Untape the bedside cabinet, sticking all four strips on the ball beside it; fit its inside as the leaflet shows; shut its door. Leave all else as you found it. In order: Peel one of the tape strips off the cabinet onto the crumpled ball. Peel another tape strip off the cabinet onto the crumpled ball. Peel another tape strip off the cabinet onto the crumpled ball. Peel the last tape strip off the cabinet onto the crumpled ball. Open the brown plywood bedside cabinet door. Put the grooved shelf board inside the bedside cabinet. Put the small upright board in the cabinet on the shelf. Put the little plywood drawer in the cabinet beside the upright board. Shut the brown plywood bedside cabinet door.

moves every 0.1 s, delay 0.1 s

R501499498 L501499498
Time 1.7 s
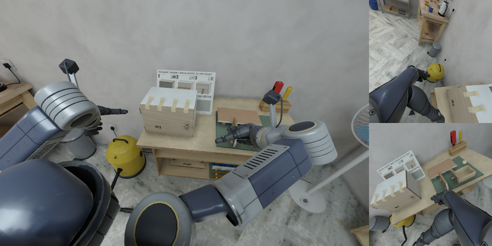C542 R538587328424558530557536574096t515488623i521606624m504606625r487607622l472604602e496564256 L438576339530562572592461495096t515512623i521394624m504394625r487393622l472396602e390574275 E526542

R500502498 L501502498
R500509499e500510500 L501509499e500510499
R500518499e500518500 L500517499e500519498
R501523499e500522500 L500522498e500524498
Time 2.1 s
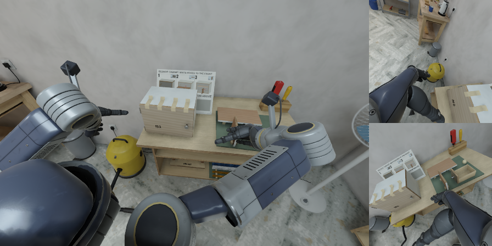C542 R538589328424558530557536574096t515488623i521606624m504606625r487607622l472604602e496565256 L439577339530562572592461495096t515512623i521394624m504394625r487393622l472396602e390575275 E526542

R501522498e500522500 L500522498e500523498
R501521498e500521500 L501521498e500522499
R501518498e500519500 L501518498e500519500
R500513498e500516500 L501512499e499515503
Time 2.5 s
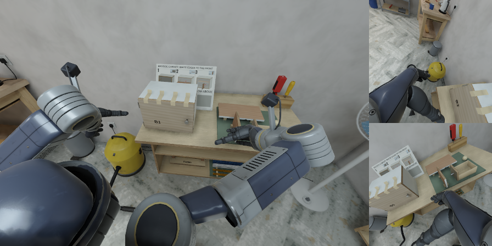C542 R538589328424558530557536574096t515488623i521606624m504606625r487607622l472604602e496565256 L439578338530562572592461495096t515512623i521394624m504394625r487393622l472396602e390575274 E526542

L500504499
R500500499
hold
hold
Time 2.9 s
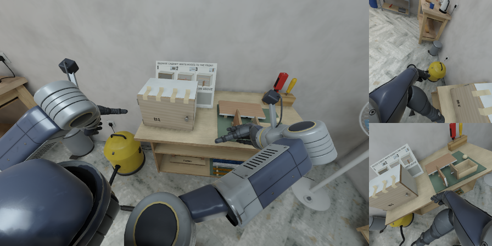C542 R538588328424558530557536574096t515488623i521606624m504606625r487607622l472604602e496564256 L438576339530562572592461495096t515512623i521394624m504394625r487393622l472396602e390574275 E526542

L501500498
hold
Rr500497501
Ri501500500m501500500r500476499l501488505
Ri502500500m502500500r501442481l505457504
Rr502439455l507437481
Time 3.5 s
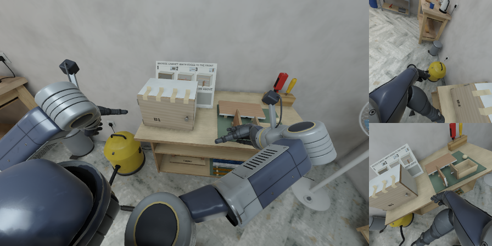C542 R538588328424558530557536574096t515488623i521606624m504606625r487600623l472602603e496564256 L438576338530562572592461495096t515512623i521394624m504394625r487393622l472396602e390574275 E526542

Ri502500500r503460449l506449455
Rl502476457
Rr501499487l500498476
Rl501500494
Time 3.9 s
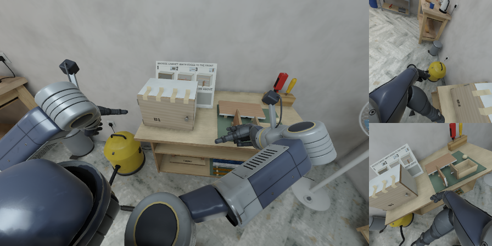C542 R538588328424558530557536574096t515488623i524605624m506606625r490540572l479538568e496564256 L438576338530562572592461495096t515512623i521394624m504394625r487393622l472396602e390574275 E526542

R501499498t500505501i500491501m500494500r500500496l501500496
R501497498t500512501i500485501m500488500
R501496499i500486500m500488500
R500497499t500513500i500489500m500488500
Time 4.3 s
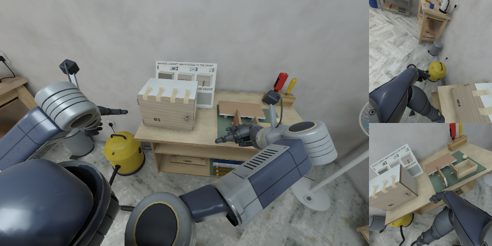C542 R538587327424558530557536574091t515493624i524597626m506601625r490540567l479539561e496564256 L438576338530562572592461495096t515512623i521394624m504394625r487393622l472396602e390574275 E526542

Rt500513500i500488500m500488500
Rt500514500i500487500m500488500
Rt500513500i500488500m501488500
Rt500512500i500488500m501488500
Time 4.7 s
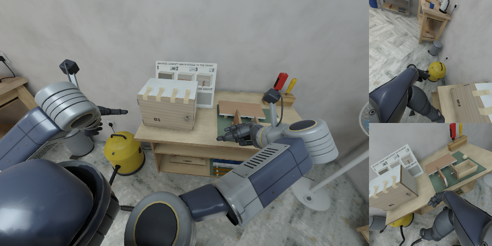C542 R538587328424558530557536574055t515511624i524579625m506584625r490540566l479539560e496564256 L438576338530562572592461495096t515512623i521394624m504394625r487393622l472396602e390574275 E526542

Rt500510500i500488500m500488500
R501499498t500509500i500495500m500488500
R501499497t500509500i500495500m500495500
Rt500503500m500495500
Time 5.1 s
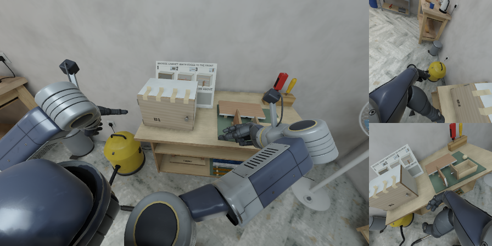C542 R538587327424558530557536574030t515523624i524568625m506569625r490540566l479539560e496564256 L438576338530562572592461495096t515512623i521394624m504394625r487393622l472396602e390574275 E526542

Rt500503500m500497500
Rt500502499i500498499m500497499
Rt500501500i500500499m500499500
R502499499t500503499i500498499m500498499
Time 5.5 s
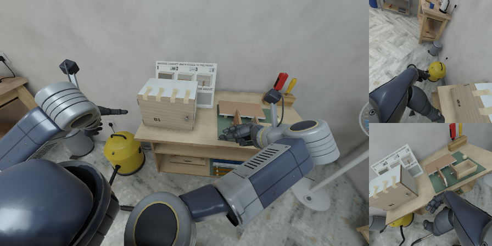C542 R538587327424558530557536574022t515528624i524564625m506565625r490540566l479539560e496564256 L438576338530562572592461495096t515512623i521394624m504394625r487393622l472396602e390574275 E526542

R505496501501501500500t501507499i499497500m500496499r500501498l500501498
R510492503503503500500t501512497i499494499m500494498r500500497l501500497e504503505
R515488506504505500500t500498501i500502501m500501501r500500499l500500499e507505508
R521483508505507499500t499495501r500500502l500500501e510508511
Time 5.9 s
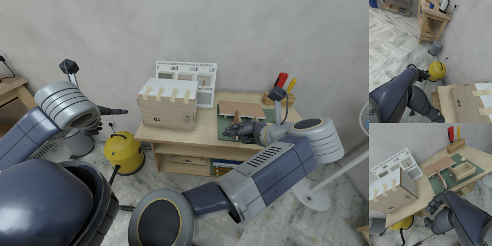C542 R541584329425557534559534573010t516535622i523561624m506561624r490540564l479539558e497563258 L439576338530562572592461495096t515512623i521394624m504394625r487393622l472396602e390574275 E526542

R527478510506508499500r500500502e514507515
R531474510507510499500m500502500e516507516
R535469511508511499500e519509518
R538466510509511498500e523512520
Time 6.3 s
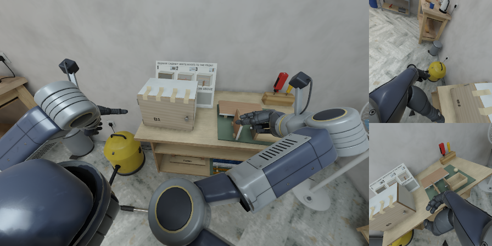C542 R553574334432555549569527567021t515529624i524565625m506565625r490540566l479539559e502567264 L438576338530562572592461495096t515512623i521394624m504394625r487393622l472396602e390574275 E526542

R541463508510512498500e527513521
R542460506511513497500e530514520
R541459504511512497500e534515520
R540459501511512496500e540516519
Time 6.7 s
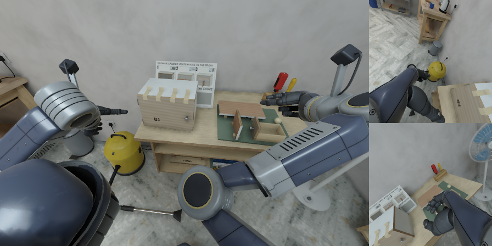C542 R571557339445549567581515556022t515529624i524565625m506565625r490540566l479539559e514572273 L438576338530562572592461495096t515512623i521394624m504394625r487393622l472396602e390574275 E526542

R538460500510512496500e543518517
R536462499509511495500e549516515
R533467498507510495500e552519511
R529473498506509495500e554517507
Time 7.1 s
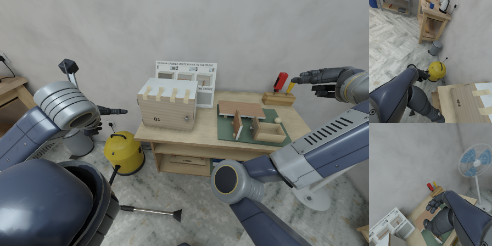C542 R588540340461542582590502543022t515529624i524565625m506565625r490540566l479539559e533578281 L438576338530562572592461495096t515512623i521394624m504394625r487393622l472396602e390574275 E526542

R526480499504508496500e554518502
R525488500502508496500e556518497
R523495503501507496500e557518491
R516499505499504496500e555516487
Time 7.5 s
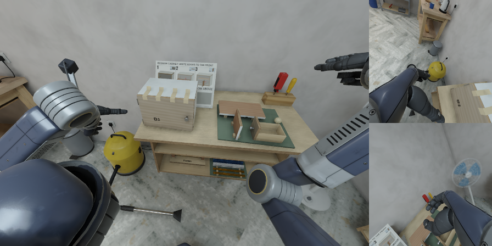C542 R600533341474541587595494531022t515529624i524565625m506565625r490540566l479539559e557586282 L438576338530562572592461495096t515512623i521394624m504394625r487393622l472396602e389574275 E526542

R505496508499500494500e549507487
R491491512499495490500e542499488
R479488515498492487500e538493489
R474492516497491486500e535489490
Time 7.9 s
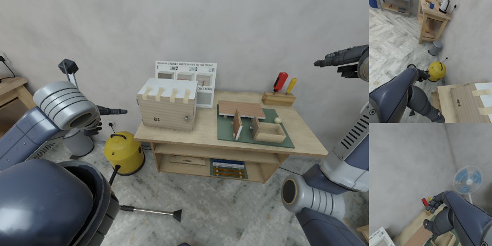C542 R598530347478547585592481535022t515529624i524565625m506565625r490540566l479539559e582588276 L438576338530562572592461495096t515512623i521394624m504394625r487393622l472396602e389574274 E526542

R475500515495491486500e533489489
R480509514493491487500e530488488
R485517513492492489500e530488485
R489524512491494491500e529488484
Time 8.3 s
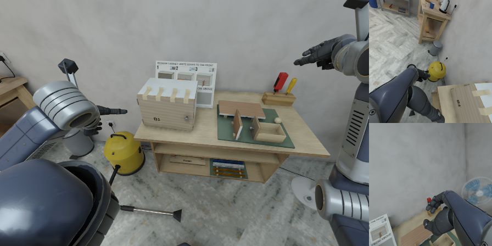C542 R589533353478558578583469547022t515529624i524565625m506565625r490540566l479539559e593584272 L438576338530562572592461495096t515512623i521394624m504394625r487393622l472396602e389574274 E526542

R494529509489495493500e527487484
R500533507489496494500e524488484
R505535505489498495500e521490484
R509536502488499496500e520488484
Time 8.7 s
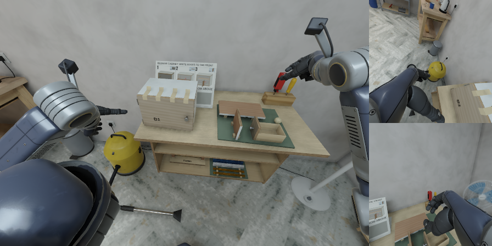C542 R588550358481574565576470557022t515529624i524565625m506565625r490540566l479539559e607578263 L438576338530562572592461495096t515512623i521394624m504394625r487393622l472396602e389574274 E526542

R512536499488500497500e518489484
R514535497489501498500e516489485
R515533496490501499500e514490486
R516530495491501499500e511492488
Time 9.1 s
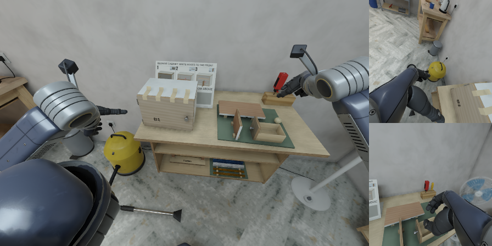C542 R593564357484583553576476561022t515529624i524565625m506565625r490540566l479539559e613574258 L438576338530562572592461495096t515512623i521394624m504394625r487393622l472396602e389574274 E526542

R515526494493502499500e509494489
R513522494494502500500e507496491
R511517494495502500500e505496494
R509513495496501500500e504496495
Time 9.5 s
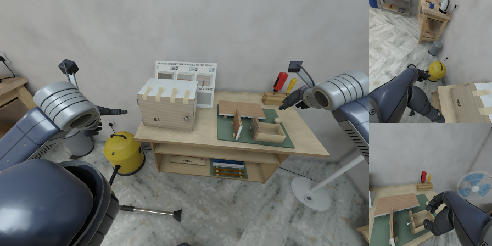C542 R600576355486589543577483561022t515529624i524565625m506565625r490540566l479539559e617571252 L438576338530562572592461495096t515512623i521394624m504394625r487393622l472396602e389574274 E526542

R506508496497501500500e503497496
R503503497
hold
hold
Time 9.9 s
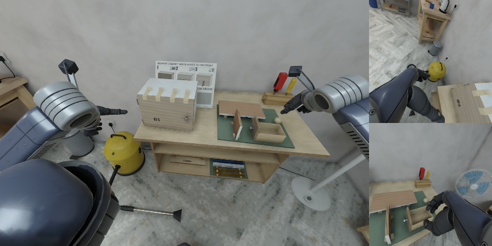C542 R601579354486590541578484561022t515529624i524565625m506565625r490540566l479539559e618570251 L438576338530562572592461495096t515512623i521394624m504394625r487393622l472396602e389574274 E526542

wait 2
B500499502
B502498510
B505495521
B508491533
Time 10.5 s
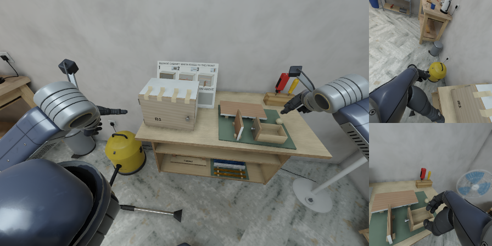C542 R601579354486590541578484561022t515529624i524565625m506565625r490540566l479539559e618570251 L438576339530562572592461495096t515512623i521394624m504394625r487393622l472396602e390574276 E526542

B510489544
B512487553
B514485561
B515483568
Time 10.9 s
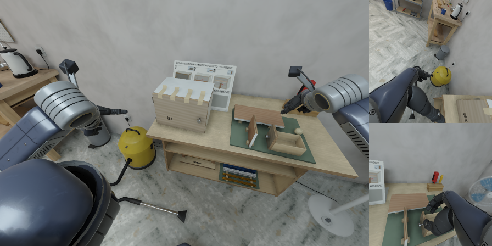C542 R601579354486590541578484561022t515529624i524565625m506565625r490540566l479539559e618570252 L438576339530562572592461495096t515512623i521394624m504394625r487393622l472396602e389574275 E526542

B517482574
B518481576
B518481577
B517482576
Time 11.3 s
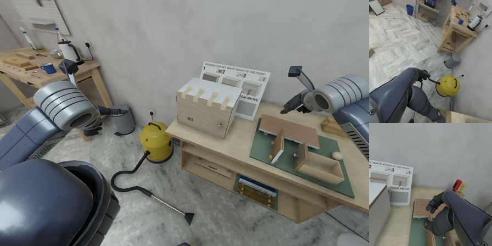C542 R601579354486590541578484561022t515529624i524565625m506565625r490540566l479539559e618570248 L438576339530562572592461495096t515512623i521394624m504394625r487393622l472396602e390574277 E526542

B517482574
B516483570
B515485563
B513487555
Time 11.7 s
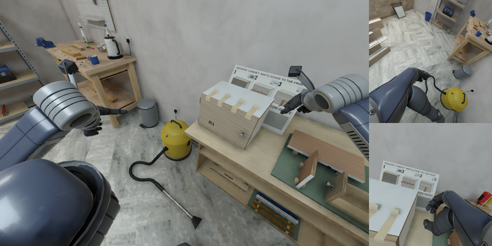C542 R601579354486590541578484561022t515529624i524565625m506565625r490540566l479539559e618570248 L438576338530562572592461495096t515512623i521394624m504394625r487393622l472396602e389574277 E526542

B510488546
B507491536
B505494524
B503497512
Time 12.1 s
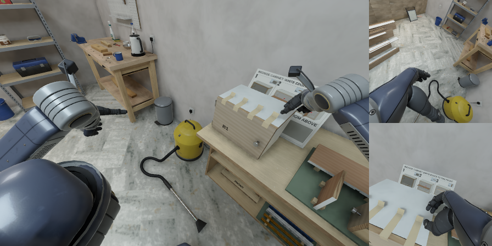C542 R601579354486590541578484561022t515529624i524565625m506565625r490540566l479539559e618570251 L438576338530562572592461495096t515512623i521394624m504394625r487393622l472396602e389574274 E526542

hold
hold
hold
hold
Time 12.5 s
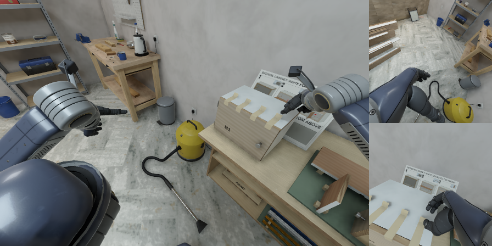C542 R601579354486590541578484561022t515529624i524565625m506565625r490540566l479539559e618570251 L438576338530562572592461495096t515512623i521394624m504394625r487393622l472396602e389574274 E526542

hold
E490500
E466501
E433501
E401502
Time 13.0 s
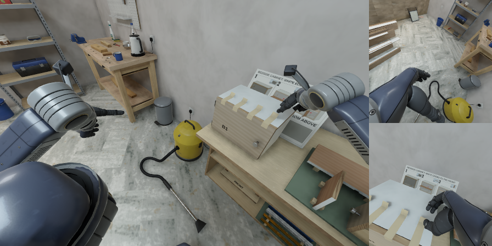C542 R595579358485590540575484564022t515529624i524565625m506565625r490540566l479539559e617570256 L433576335527562573592461499096t515512623i521394624m504394625r487393622l472396602e387574269 E524542

E380502
E374502
E386502
E414501
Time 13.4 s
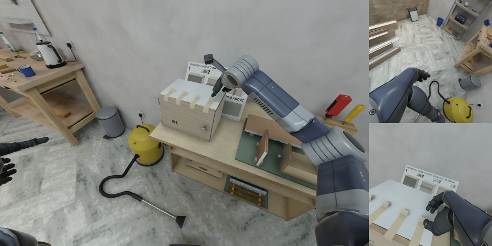C543 R515579387466590527532484593022t515529624i524565625m506565625r490540566l479539559e585570310 L386576285486562577580461546096t515512623i521394624m504394625r487393622l472396602e380574205 E493543

hold
hold
hold
hold
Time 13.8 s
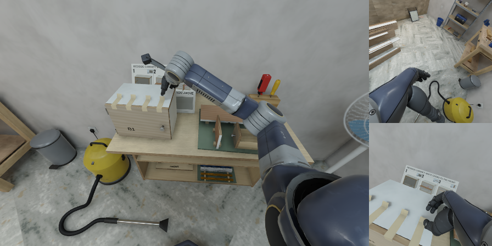C543 R478579385461590519510484598022t515529624i524565625m506565625r490540566l479539559e563570326 L376576257469562572567461563096t515512623i521394624m504394625r487393622l472396602e388574177 E480543

hold
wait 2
R497511500
R494523502500499500500
R495525502
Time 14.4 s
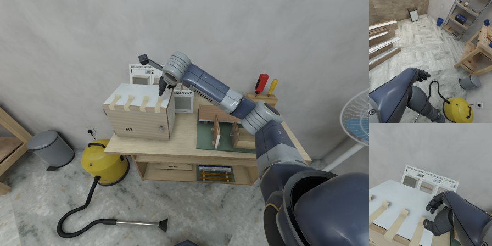C543 R476582386461590518510484598022t515529624i524565625m506565625r490540566l479539559e562573326 L376576256468562572567461563096t515512623i521394624m504394625r487393622l472396602e388574177 E480543

R498519501
R500510499
hold
Rt499498501
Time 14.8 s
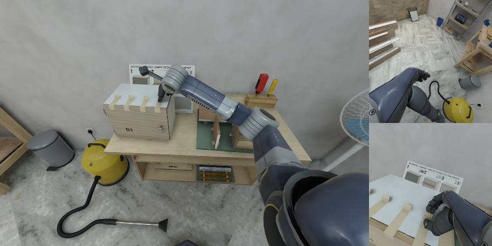C543 R475588386461590518509484598020t516530624i524565625m506565625r490540566l479539559e562576326 L376576256468562572567461563096t515512623i521394624m504394625r487393622l472396602e388574177 E480543

Rt499501501i500496500m500496500
Rt499502501i500495500
Ri500494500m500495500
Rt499503500i500494500m500495500
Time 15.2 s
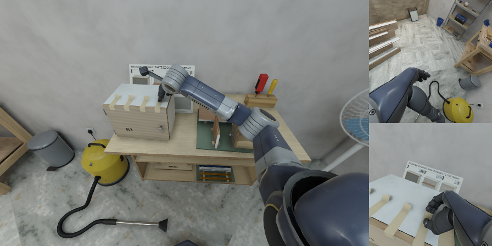C543 R475588386461590518509484598015t516532624i524562626m506562625r490540566l479539559e562576326 L376576257468562572567461563096t515512623i521394624m504394625r487393622l472396602e388574177 E480543

Rt499504500i500494500m500495500
Ri500499499m500495500
Rt499504500m500495500
Rt498504500m500495500
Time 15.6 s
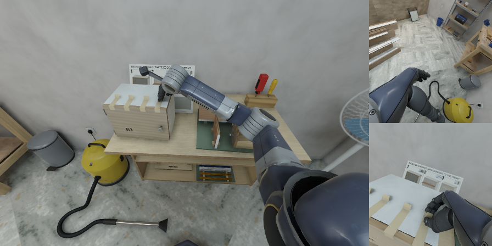C543 R475588386461590518509484598008t517535624i524558626m506557625r490540566l479539559e562576326 L376576257468562572567461563096t515512623i521394624m504394625r487393622l472396602e388574177 E480543

Rt498504500m500495500
Rt499504500i500501500m500495500
Rt500504500
Rt500502499i499500500m499497499
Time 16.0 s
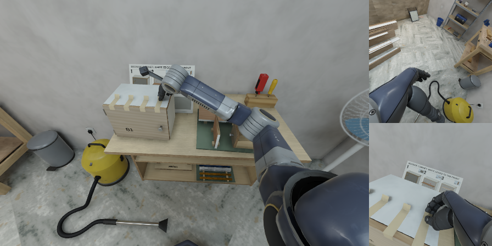C543 R475588386461590519509484598002t515539625i524560625m507554626r490540566l479539559e562576326 L376576256468562572567461563096t515512623i521394624m504394625r487393622l472396602e388574177 E480543

Rt501507497i499497499m499495497r500501498l500500499
Rt501508497i499496499r500500497l500500497
R501502498t501509497i500495499m499493497
R501498494t501509497r500500497
R500494490t501510497i499495499m499493497r500500497l501501498
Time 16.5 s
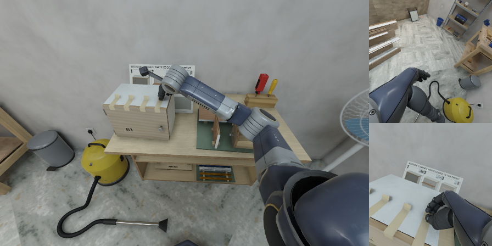C543 R475588386461590519509484598000t516543623i523558625m506553625r490540563l479539557e562576326 L376576256468562572567461563096t515512623i521394624m504394625r487393622l472396602e388574177 E480543

R500491488t500509497i499494498m499491496l501501498e502493501
R499491487i499493498m499489495r500500497l501501498
R499492487t500509496m499488494l500500498
R500492488t500511495m499486493r500501498l500500498
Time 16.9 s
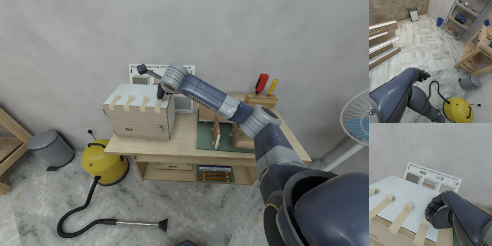C543 R474584382461590519509484598000t515543624i523555624m506555627r491540560l479540554e563573326 L376576256468562572567461563096t515512623i521394624m504394625r487393622l472396602e388574176 E480543

R500490489t501513495i499497499m499487493r499501498l500500498
R501486489l500501498
R502482487t501509497i499498499m500494497r499501498
R503480486t500509497
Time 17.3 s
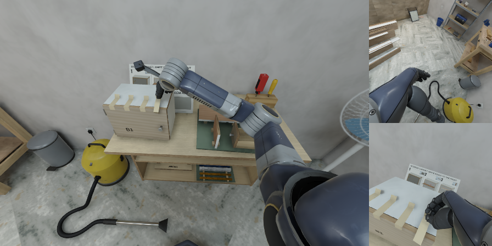C543 R474579377461590518509484598000t515543624i523556625m505551625r490541557l478541552e562571327 L376576256468562572567461563096t515512623i521394624m504394625r487393622l472396602e388574177 E480543

R502487490r500501499l500501499
Rr500501499
hold
hold
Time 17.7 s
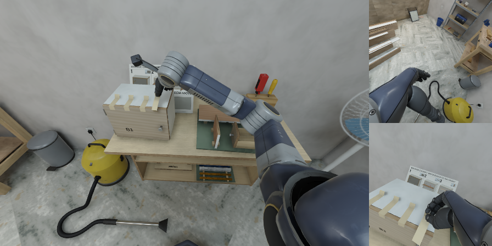C543 R475576375461590518509484598000t515543624i523556625m505552626r490542556l478542551e562569327 L376576256468562572567461563096t515512623i521394624m504394625r487393622l472396602e388574177 E480543

hold
R522500494500501500500e517501496
R544501488499502499500e536507490
R553504490499503499500t499510496i500496498r500501500e541511486
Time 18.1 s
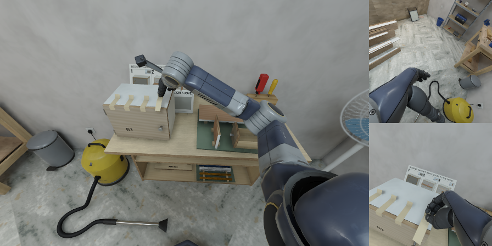C543 R481576373462590518510484598000t515543624i523556625m505552626r490542556l478542551e565570326 L376576256469562572567461563096t515512623i521394624m504394625r487393622l472396602e389574177 E480543

R552506495499503500500t500511495i499495498m500493496e539514483
R551509501498503500500t500513495i499494498m500492496e536515481
R550511506497503500500t500511496i499495499e533515479
R550512509497504500500t499509497i500496499m500493497e532516477
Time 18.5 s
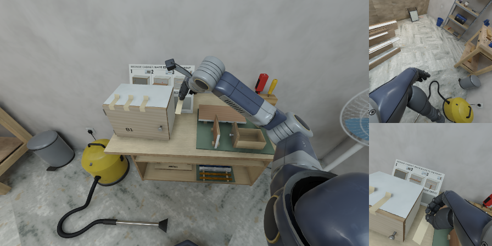C543 R502579372463591518515486598000t515543623i523556624m506552626r490543556l478542551e582575319 L376576256468562572567461563096t515512623i521394624m504394625r487393622l472396602e388574177 E480543

R550512509497504501500i500497499m500494497e529514476
R550512509497504501500e525514476
R550512510497504501500e522513476
R550513510497504500500e519512477
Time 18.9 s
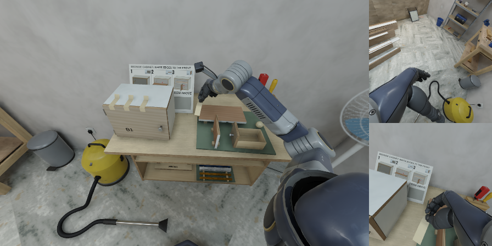C543 R527586377462591516521492597000t515543624i523556625m507552626r490543556l478542551e597583306 L376576256468562572567461563096t515512623i521394624m504394625r487393622l472396602e388574177 E480543

R550512510498503500500e517512477
R549512510498503501500e515509479
R549512510498504501500t499509497e512507481
R550512510497504501500t499510496i499496498e510506483
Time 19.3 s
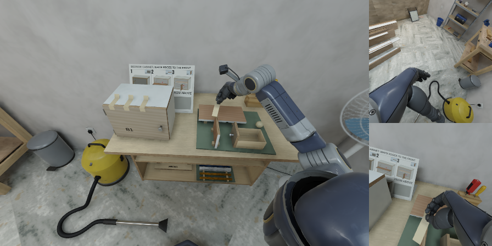C543 R548591382462591515526495596000t515543624i523556625m507552626r490543556l478542551e603587297 L375575257468562572567461563096t515512623i521394624m504394625r487393622l472396602e388574177 E480543

R550512510497504500500e508504486
R550513510498504500500e507504487
R549512510498504501500t499511496m499493496e506502489
R549512509498504501500t499509496e505500492
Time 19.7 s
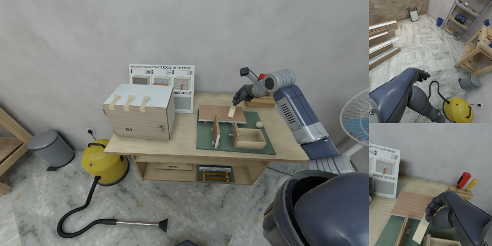C543 R570597387462591513532500595000t515543624i523556624m507552626r490543556l478542551e606589291 L375576257468562572567461563096t515512623i521394624m504394625r487393622l472396602e388574177 E480543

R549511509498504500500t499511496i499495499e504498495
R550512510498504500500t499513495i499494498m498492496e504496497
R549512510498504501500
R549512509497505501500
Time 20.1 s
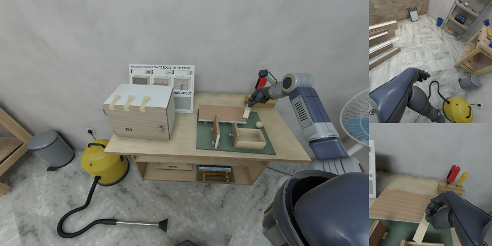C543 R591602391461591512537504593000t515543624i523555624m506552626r490543556l478542551e608587289 L375576257468562572567461563096t515512623i521394624m504394625r487393622l472396602e388574177 E480543

R549512509498504500500m500491495
R548512508498504500500
R545513506498503501500
R541513504499502501500e499489506
